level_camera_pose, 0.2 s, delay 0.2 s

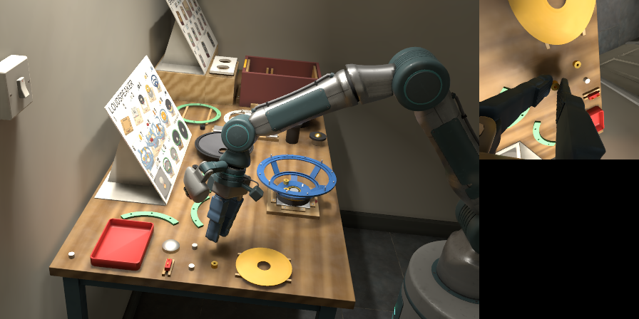R -3 716 924, -17 96 -22, -61 -28 -74, 13. Base. Camera 762, 4 49 87, 100 -8 0
R499679481483596478439472426013 B500500500

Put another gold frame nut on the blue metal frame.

R508661488490596473464471411009
